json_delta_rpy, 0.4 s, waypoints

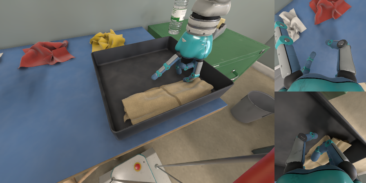R 305 -272 25, -7 0 -100, -98 18 6, 23, tips 0 -18 123, -17 0 79, 0 18 123, -99 0 106. L 481 221 158, 48 -1 -88, 25 -96 15, 40, tips 0 27 123, 96 0 108, 0 -27 123, -96 0 108. Base. Head -26 52. Camera 144 -33 253, 56 -27 -78, -44 -90 0

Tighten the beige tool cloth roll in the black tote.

{"right": {"position": {"x": -9.7, "y": 0.2, "z": -6.4}, "thumb": {"thumb_x": 0.0, "thumb_y": 0.1, "thumb_z": 0.0}, "index": {"index_x": 0.1, "index_y": 0.0, "index_z": -0.1}, "middle": {"middle_x": 0.0, "middle_y": -0.1, "middle_z": 0.0}, "ring": {"ring_x": 0.0, "ring_y": 0.0, "ring_z": 0.1}}, "left": {"position": {"x": 0.1, "y": 0.0, "z": 0.0}, "thumb": {"thumb_x": 0.0, "thumb_y": 0.1, "thumb_z": 0.0}, "index": {"index_x": -0.2, "index_y": 0.0, "index_z": 0.2}, "middle": {"middle_x": 0.0, "middle_y": -0.1, "middle_z": 0.0}, "ring": {"ring_x": -0.2, "ring_y": 0.0, "ring_z": 0.4}}}
